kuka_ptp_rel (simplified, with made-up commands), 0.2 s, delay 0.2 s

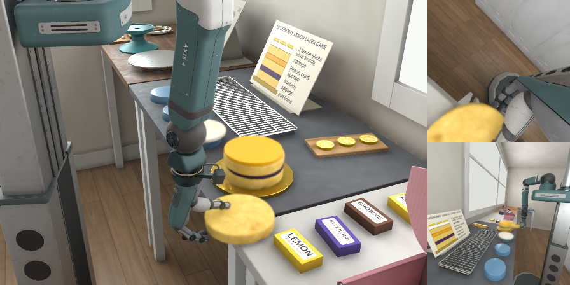R joints 46 79 114 -13 116, 303 -215 860, 57 19 -80, -76 -25 -60, 61, tips -3 -19 117, 21 56 125, 4 57 125. Torso joints 936. Camera 269 -979 1469, 6 89 -46, 100 -7 -1

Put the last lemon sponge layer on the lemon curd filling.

PTP_REL {A1 -1.44, A2 0.00, A3 -0.73, A4 0.74, A5 1.44}
GRIP(60.5)
